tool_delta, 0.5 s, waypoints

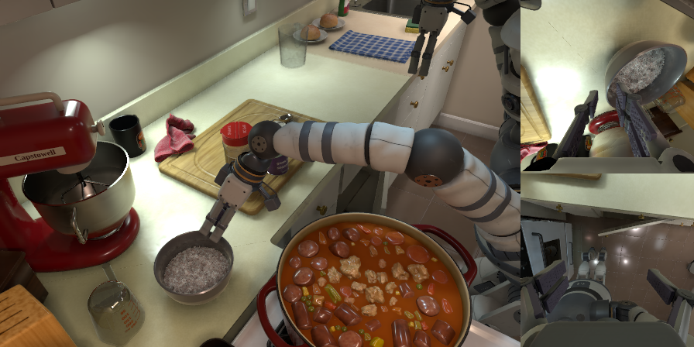R 395 439 930, 0 100 0, 49 0 87, 120. L -119 599 547, -49 87 -8, -31 -26 -91, 30. Camera 687, -3 64 76, 100 5 0

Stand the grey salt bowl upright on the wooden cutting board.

R500500500 L503500542500500500470
